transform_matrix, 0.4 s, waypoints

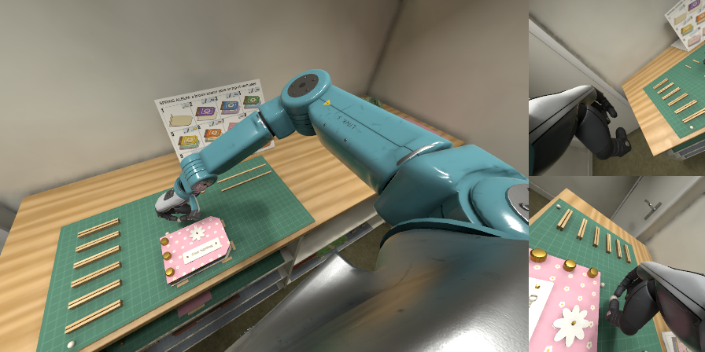R 509 -19 64, 1 0 -100, 62 79 0, 1, tips 18 35 106, 19 57 108, 7 44 67. L 362 417 406, 0 0 -100, -100 0 0, 13, tips 17 -27 107, 17 -67 108, 6 -44 74. Base. Head -37 47. Camera 123 -47 570, 54 -41 -73, -60 -80 0
right matrix: -0.785 0.619 0.005 0.509 0.619 0.785 -0.004 -0.019 -0.007 0.000 -1.000 0.064; gripper: 0.001; thumb: 0.018 0.035 0.106; index: 0.019 0.057 0.108; middle: 0.007 0.044 0.067
left matrix: 0.001 -1.000 -0.001 0.362 -1.000 -0.001 -0.003 0.417 0.003 0.001 -1.000 0.406; gripper: 0.013; thumb: 0.017 -0.027 0.107; index: 0.017 -0.067 0.108; middle: 0.006 -0.044 0.074
base: 0.000 0.000 0.000
head: -0.644 0.821

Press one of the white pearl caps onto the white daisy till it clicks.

right matrix: -0.780 0.626 0.007 0.452 0.626 0.780 -0.016 -0.041 -0.016 -0.008 -1.000 0.060; gripper: 0.000; thumb: 0.019 0.040 0.104; index: 0.020 0.051 0.106; middle: 0.007 0.045 0.063
left matrix: 0.002 -1.000 -0.001 0.362 -1.000 -0.002 -0.002 0.417 0.002 0.001 -1.000 0.406; index: 0.018 -0.067 0.108
